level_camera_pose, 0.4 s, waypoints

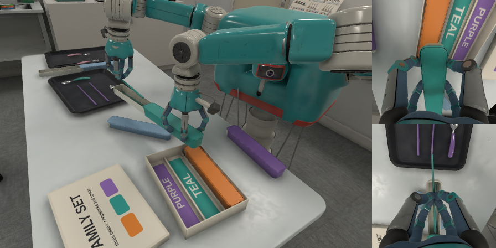R -203 309 713, -12 99 12, 99 12 -2, 1, tips 0 -7 123, 7 0 122, 0 8 123, -8 0 123. L 15 354 485, 0 100 1, -2 1 -100, 56, tips 0 34 122, 35 0 122, 0 -35 123, -35 0 122. Base. Camera 455, 3 57 82, 100 -6 0
R449577428488599512599512498001t500500500i500500500m500500500r500500500 L504589371500600501498501400056t500500500i500500500m500500500r500500500 B500500500

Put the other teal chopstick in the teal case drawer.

R451584424491599508599510495000t500513491i481500487m500479486r523500484 L504589371500600501498501400041t500473488i463503482m503537483r537503481
